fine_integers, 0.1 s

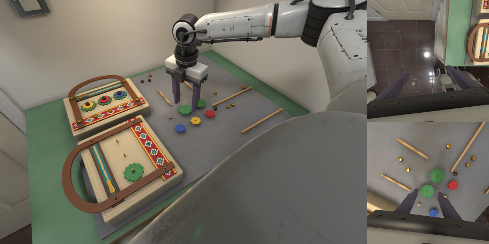R 484 -378 51, 0 0 -100, -97 -24 0, 66. L 380 300 247, 0 0 -100, 0 -100 0, 128. Base. Head -41 48. Camera 129 -52 489, 50 -44 -75, -66 -75 0
48407,-37763,5064,24679,-19423,-27,6642,38043,29986,24678,31413,1,-6,12800,0,0,0,-7238,8417

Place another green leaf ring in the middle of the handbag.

48383,-37725,5087,24702,-19392,-7,6642,38050,29987,24668,31417,-2,-3,12800,-8,0,-4,-7224,8409
